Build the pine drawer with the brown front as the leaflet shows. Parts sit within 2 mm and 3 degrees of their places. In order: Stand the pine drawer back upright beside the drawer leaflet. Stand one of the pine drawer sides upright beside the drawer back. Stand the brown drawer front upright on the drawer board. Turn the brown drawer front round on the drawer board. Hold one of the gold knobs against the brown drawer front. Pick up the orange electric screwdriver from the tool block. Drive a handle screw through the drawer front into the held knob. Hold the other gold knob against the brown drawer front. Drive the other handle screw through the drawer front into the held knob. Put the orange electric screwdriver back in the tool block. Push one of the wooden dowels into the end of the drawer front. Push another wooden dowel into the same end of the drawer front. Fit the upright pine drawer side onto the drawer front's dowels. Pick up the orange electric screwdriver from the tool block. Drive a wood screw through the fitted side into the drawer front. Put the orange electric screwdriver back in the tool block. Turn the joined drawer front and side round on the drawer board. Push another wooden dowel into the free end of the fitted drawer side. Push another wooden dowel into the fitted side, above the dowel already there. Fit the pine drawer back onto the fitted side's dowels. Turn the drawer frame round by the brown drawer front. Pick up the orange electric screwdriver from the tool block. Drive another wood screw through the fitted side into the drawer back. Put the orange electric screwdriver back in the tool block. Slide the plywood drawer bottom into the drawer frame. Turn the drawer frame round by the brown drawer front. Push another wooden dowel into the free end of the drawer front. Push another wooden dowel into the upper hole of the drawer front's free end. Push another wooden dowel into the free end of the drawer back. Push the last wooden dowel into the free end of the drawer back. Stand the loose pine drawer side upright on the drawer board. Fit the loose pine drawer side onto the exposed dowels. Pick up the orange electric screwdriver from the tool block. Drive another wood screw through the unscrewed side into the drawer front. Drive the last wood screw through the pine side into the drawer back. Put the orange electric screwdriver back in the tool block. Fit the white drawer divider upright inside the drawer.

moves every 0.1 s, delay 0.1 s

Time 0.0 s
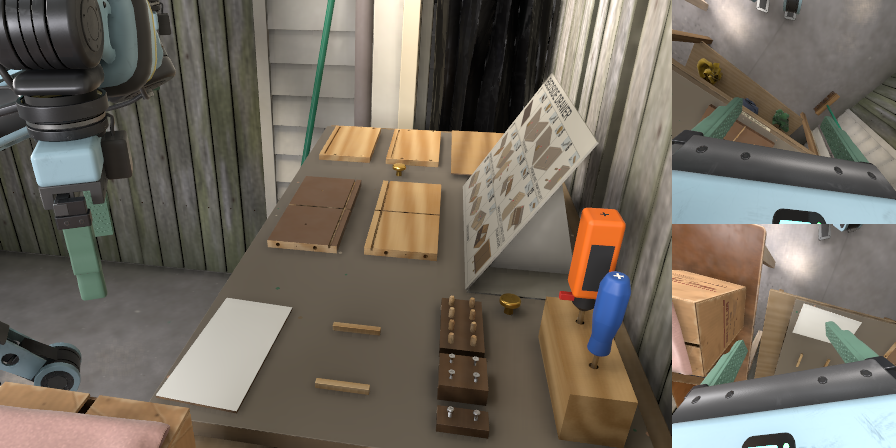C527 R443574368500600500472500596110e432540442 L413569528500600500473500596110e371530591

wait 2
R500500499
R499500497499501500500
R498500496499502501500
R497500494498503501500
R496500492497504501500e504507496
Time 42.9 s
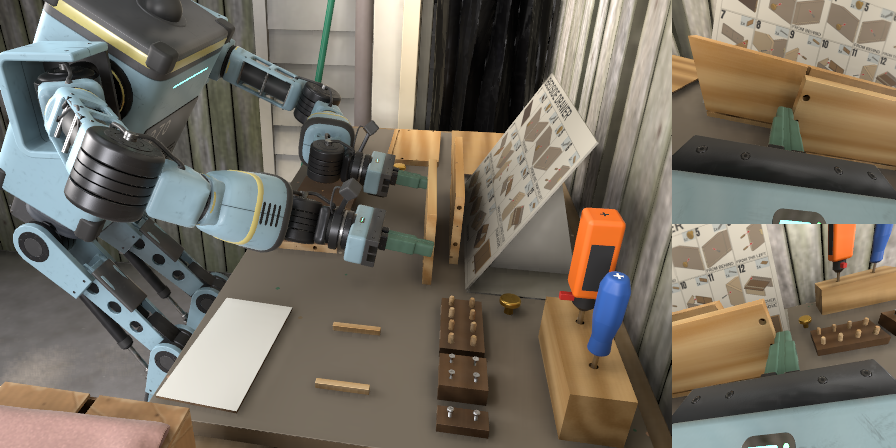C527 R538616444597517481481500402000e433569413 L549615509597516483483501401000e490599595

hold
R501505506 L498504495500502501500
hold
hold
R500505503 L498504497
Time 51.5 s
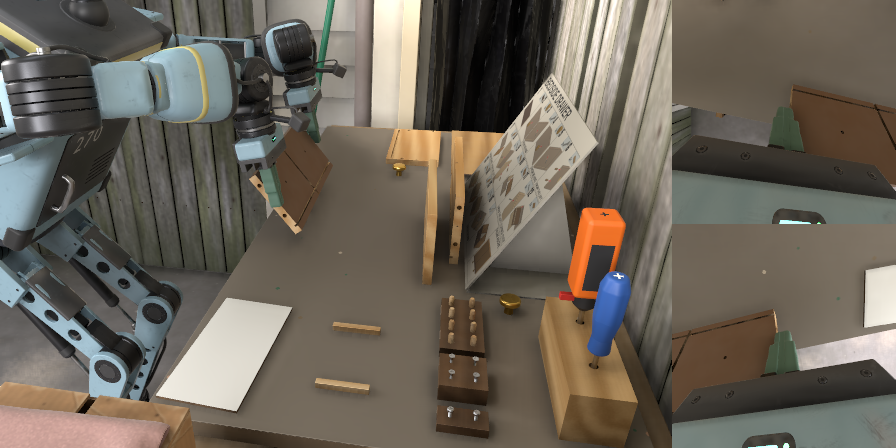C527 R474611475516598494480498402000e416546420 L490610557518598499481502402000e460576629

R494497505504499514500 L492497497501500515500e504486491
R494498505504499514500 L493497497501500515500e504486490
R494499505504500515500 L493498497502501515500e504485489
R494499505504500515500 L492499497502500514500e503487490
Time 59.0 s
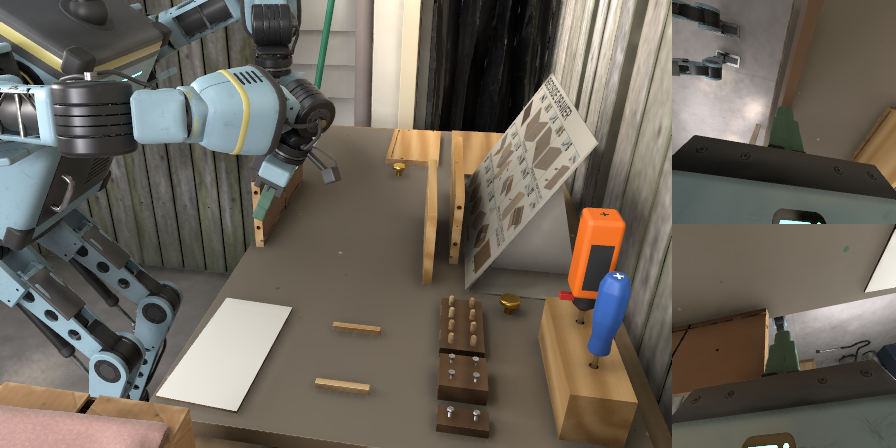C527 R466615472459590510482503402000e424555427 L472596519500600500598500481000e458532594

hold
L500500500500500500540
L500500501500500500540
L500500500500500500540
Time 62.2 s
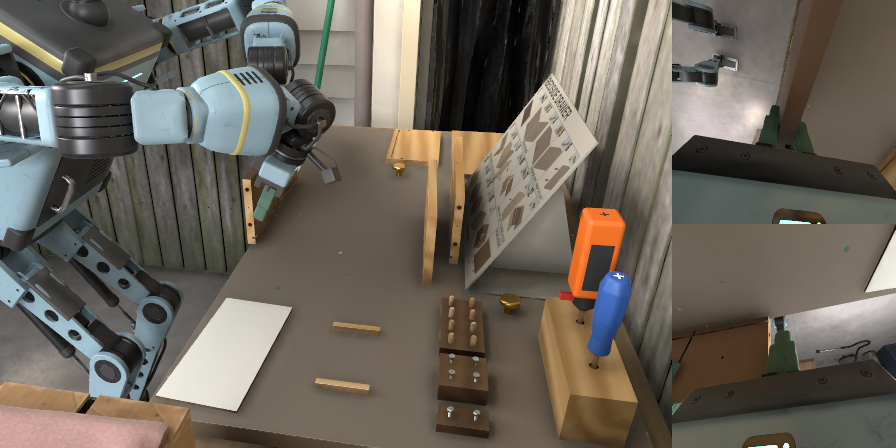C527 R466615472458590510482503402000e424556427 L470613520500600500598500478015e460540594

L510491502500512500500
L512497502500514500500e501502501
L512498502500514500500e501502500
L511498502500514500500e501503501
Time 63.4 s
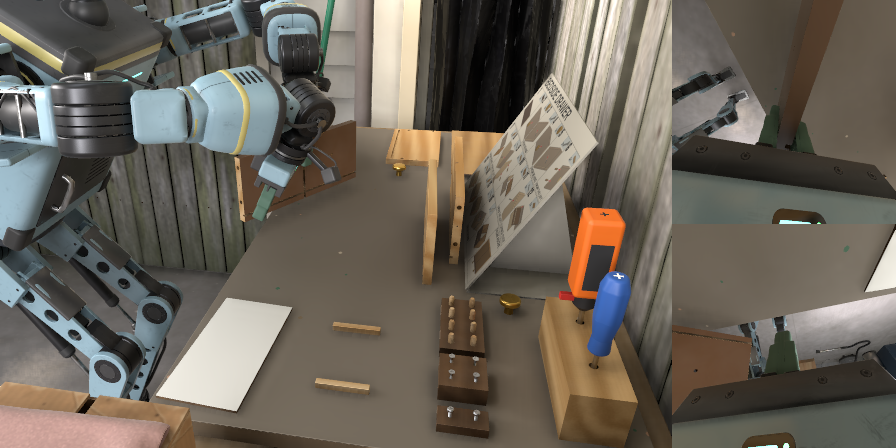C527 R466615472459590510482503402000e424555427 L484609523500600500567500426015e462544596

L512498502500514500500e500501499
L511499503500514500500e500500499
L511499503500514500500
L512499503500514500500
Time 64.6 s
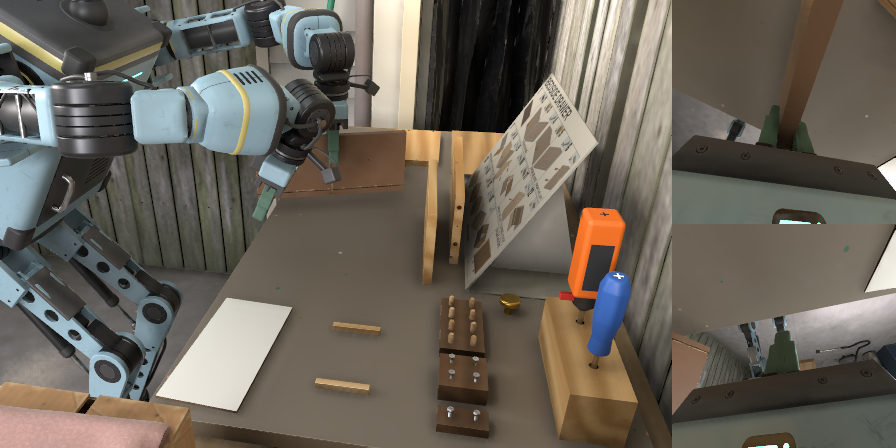C527 R466615472459590510482503402000e424555427 L500609526500600500510500400015e463550594

L511498502500514500500e500501495
L512499503500514499500e501503496
L512502503500513499500e501504496
L508510502500509500500e501507497
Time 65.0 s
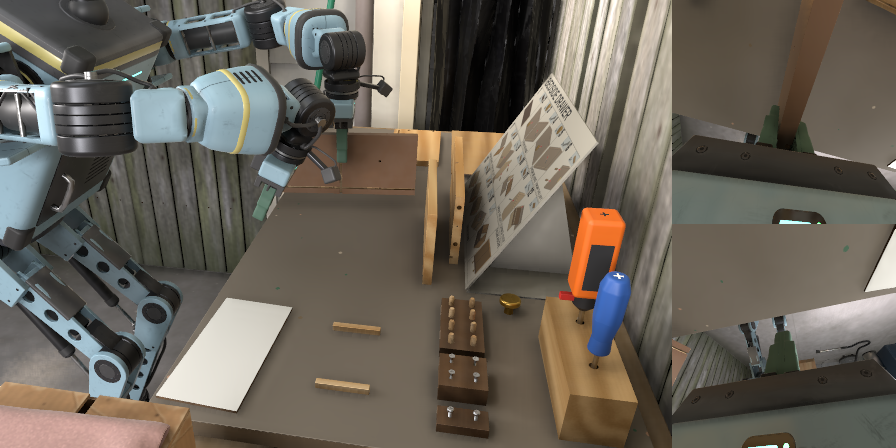C527 R466614472459590510482503402000e424555427 L505609527501600501488501401015e463550592

L504516500500505500500e502510498
L501515500e502508498
L500509500e501504499
L500503500
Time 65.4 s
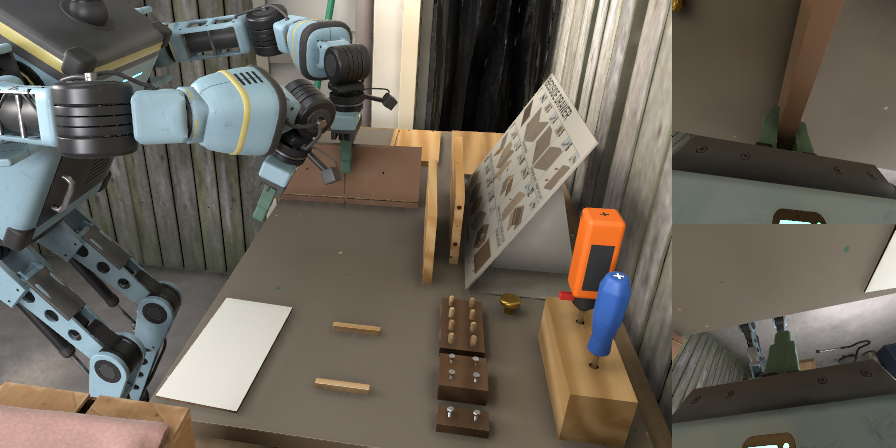C527 R466615472459590510482503402000e424556427 L507615528500600501482501402015e464554591

hold
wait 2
L500502500500501500525
L500498500
L500484500
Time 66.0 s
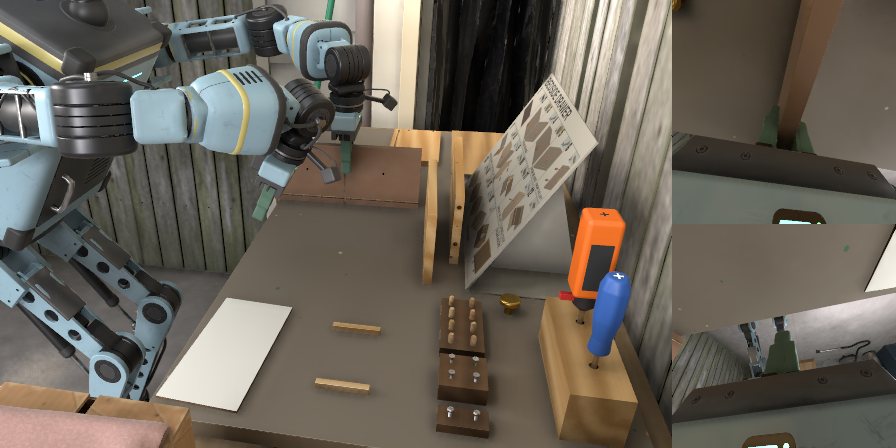C527 R466615472459590510482503402000e424556427 L507615528500600500481501402016e464554591

L500467500
L499458501500499500500
L500459501499496500500e495478499
L505469505496488501500
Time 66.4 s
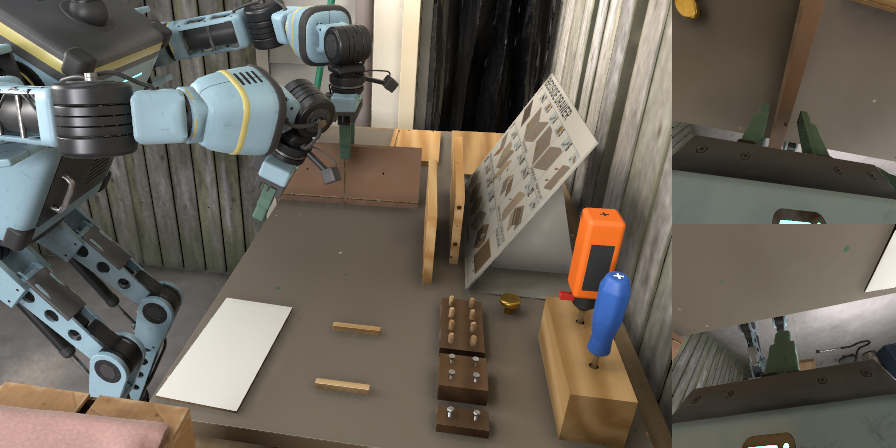C527 R466615472459590510482503402000e424556427 L507604528500600500481500402040e463549591

L509480510494479501500
L512490515492473502500
L513494516492472502500
L515497519492472503500e500500523
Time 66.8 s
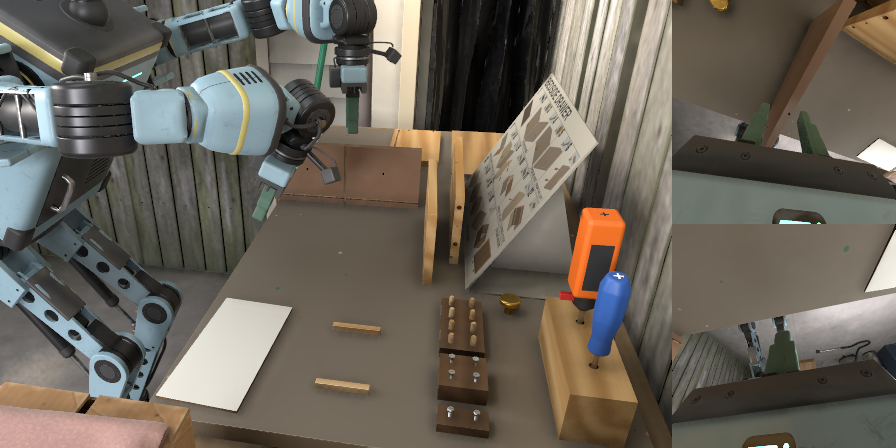C527 R466615472459590510482503402000e424556427 L510594531500600492509492401040e462545596

L517498521492473503500e500500522
L520499525492473504500e500503522
L521500527492473505500e500506521
L522499528492473506500e499506519
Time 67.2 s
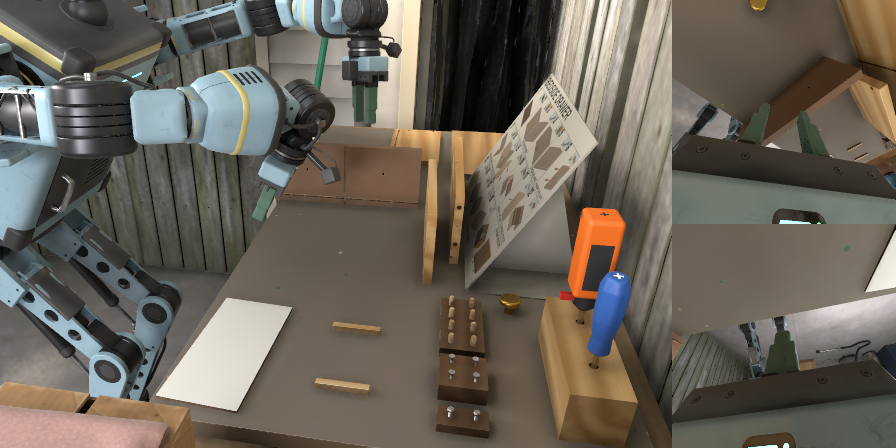C527 R466615472459590510482503402000e424556427 L517593541501598481548483414040e462546605

L522500528492473507500e499507516
L522501528492473508500e499507513
L521505527491474508500
L519515524491475509500
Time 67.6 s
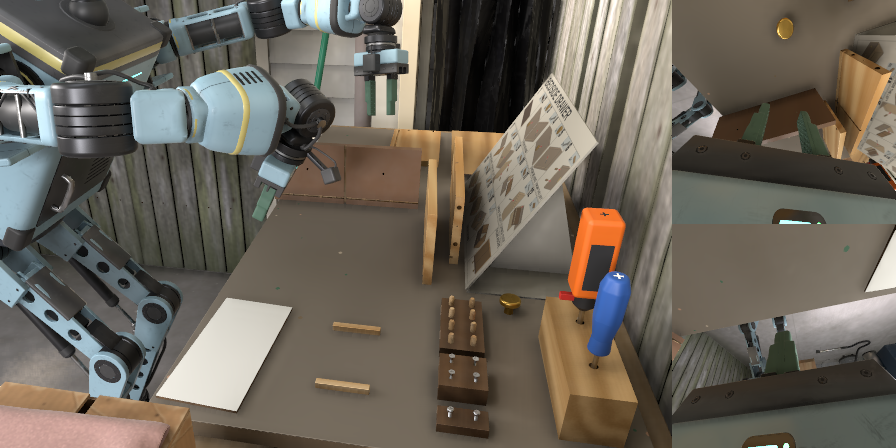C527 R466615472459590510482503402000e424556427 L527593553501595469580481443040e462549612

L517526521492475510500
L515537517492475510500
L513543515492476510500
L511546514492478510500e500526507
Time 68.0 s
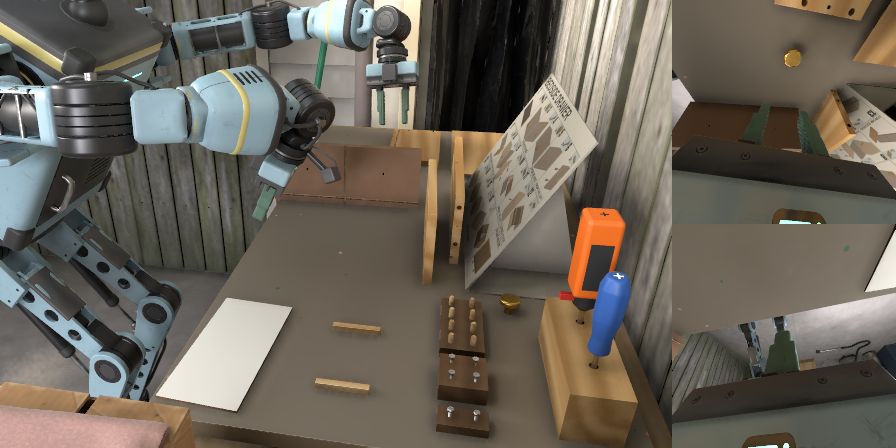C527 R466615472459590510482503402000e424556427 L534603562502591458597489479040e463557616

L509544511493481509500e500523503
L506528507496488505500
L502510502
hold
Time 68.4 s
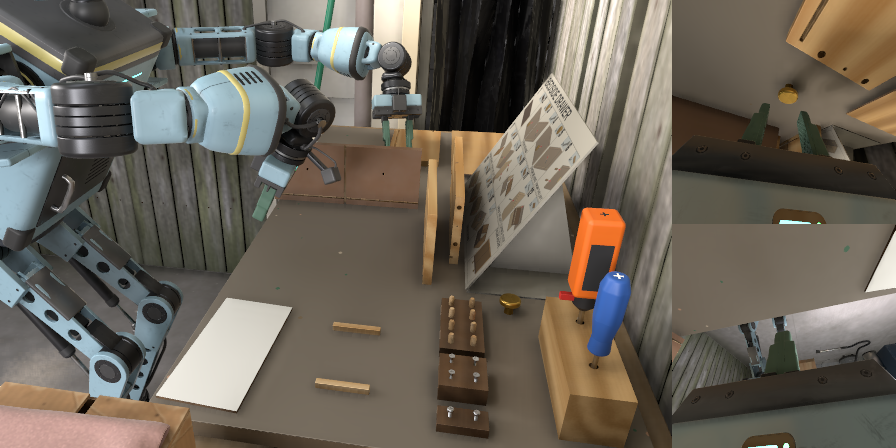C527 R466615472458590510482503402000e424556427 L538621567503587450600500507040e463567618

hold
hold
hold
L501510498500500500512
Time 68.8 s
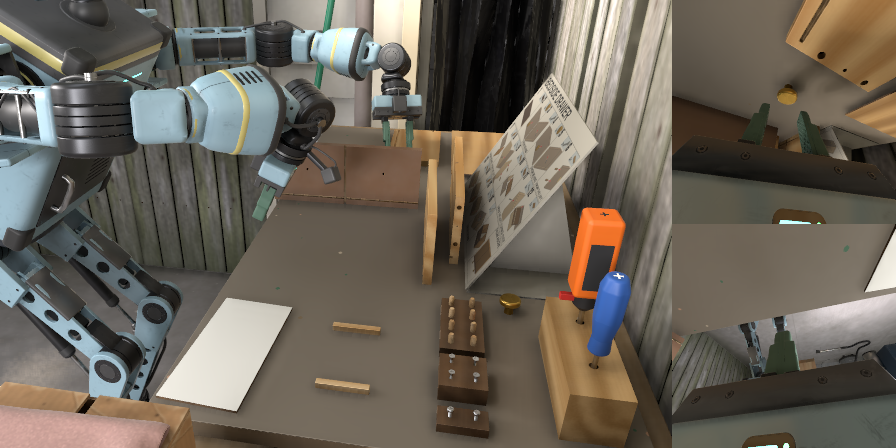C527 R466615472459590510482503402000e424556427 L538621567503587450600500507040e463567618

L502520496
L502524495
L501520495
L501515495
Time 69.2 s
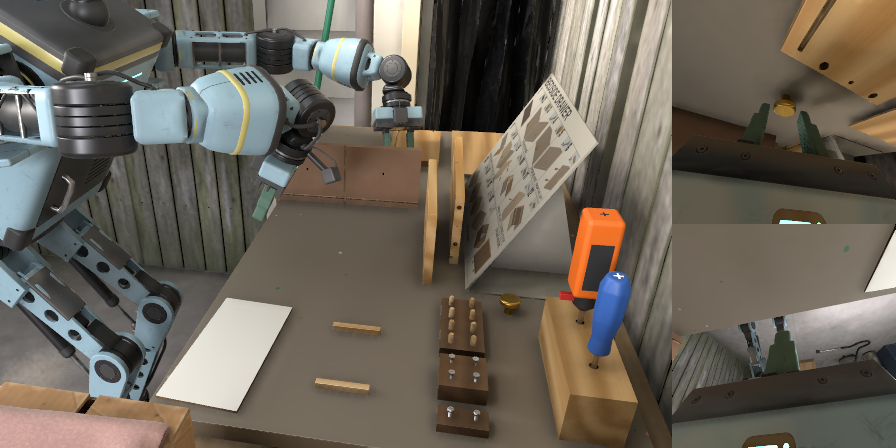C527 R466615472459590510482503402000e424556427 L539628565503587450600500507047e464571616

L501512495
hold
L500503499
L500500500
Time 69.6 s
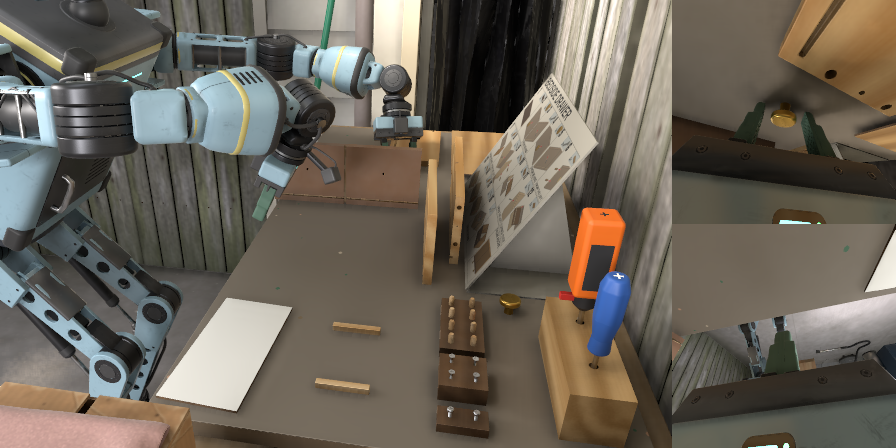C527 R466615472459590510482503402000e424556427 L539632563503587450600500507052e464574613

hold
R500500500500500500540 L500499500500500500460
R500500500500500500540 L500500500500500500460
R500500500500500500540 L500500500500500500460
R500500500500500500540 L500500500500500500468
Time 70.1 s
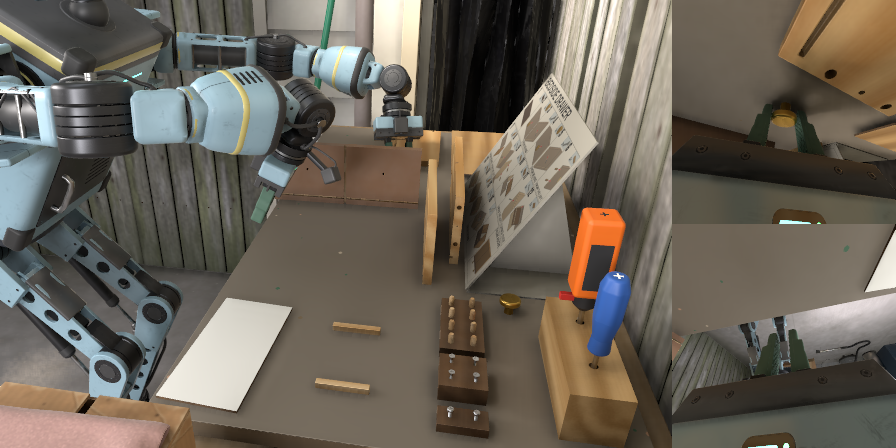C527 R466615472459590510482503402022e424556427 L539632563503587450600500507030e464574613

R500500500500500500539
hold
hold
hold
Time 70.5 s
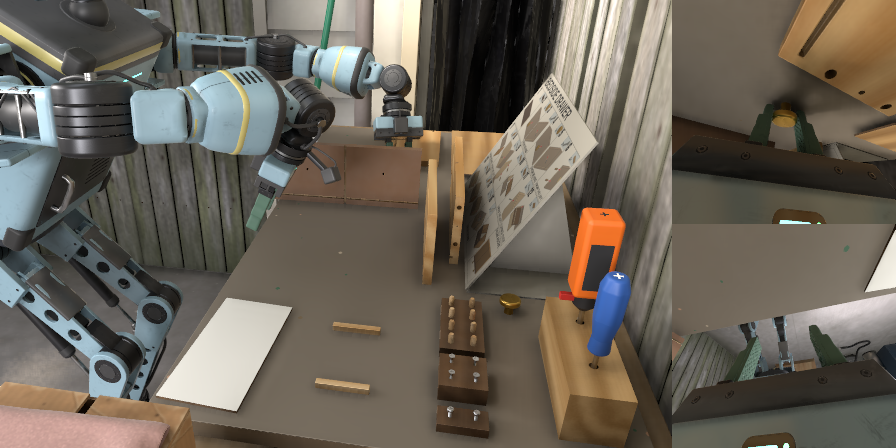C527 R466615472459590510482503402068e424556427 L539632563503587450600500507030e464574613

R496499501 L499498501
R478495504 L498484505
R459490507500501500500 L494470510
R454487506499504499500e476486476 L483470510e491478536
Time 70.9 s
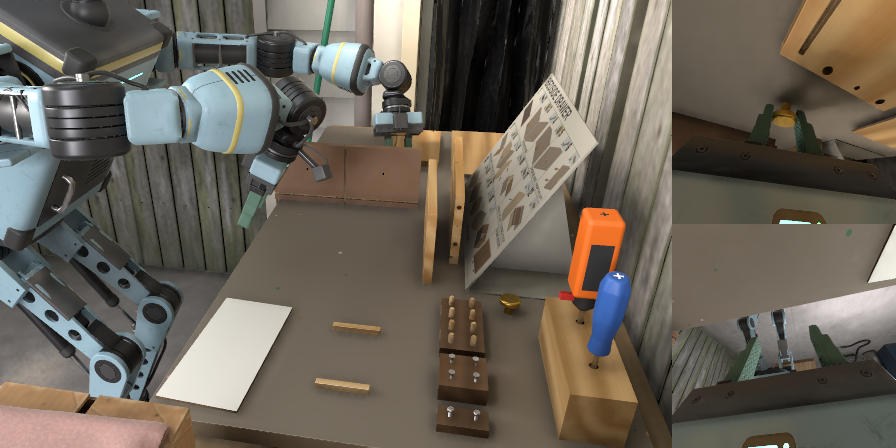C527 R460613473458590510482503402068e422555425 L538628565503587450600500507030e464572615

R459486504497507499500e477484480 L473479510
R468484500495511498500e478485483 L465484509500499501500
R480481492492519497500e478484485 L458483509500499502500
R492479485489526495500 L455476505499497504500
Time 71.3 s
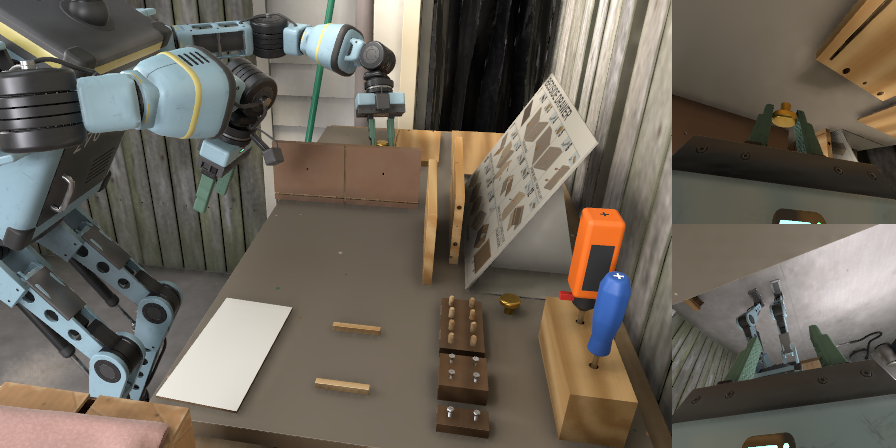C527 R444607474462592510469498405068e412549416 L526619569504587451600500508030e459564632

R503479482488528495500 L461466500498493507500
R510482480489528495500 L471458495498489511500
R514483478489529495500 L483451490498486513500e496478501
R515485475489529495500e488487497 L490447486497484515500e500475494
